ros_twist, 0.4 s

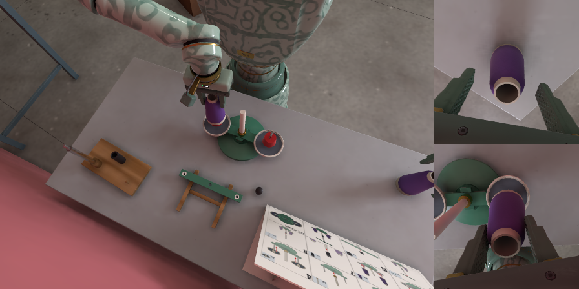R 400 -3 179, -1 2 -100, 16 -99 -2, 45. L 361 597 102, 1 0 -100, -91 -42 -1, 78. Base. Camera 701 192 748, -31 -22 -93, -41 91 -8

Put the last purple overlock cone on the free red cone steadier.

right_twist: {linear: {x: -0.002, y: 0.000, z: -0.100}, angular: {x: -0.01, y: 0.01, z: 0.00}}
right_gripper: {position: 0.035}
left_twist: {linear: {x: 0.001, y: -0.001, z: -0.033}, angular: {x: 0.00, y: 0.01, z: 0.00}}
left_gripper: {position: 0.024}
cmd_vel: {linear: {x: 0.000, y: 0.000}, angular: {z: 0.000}}
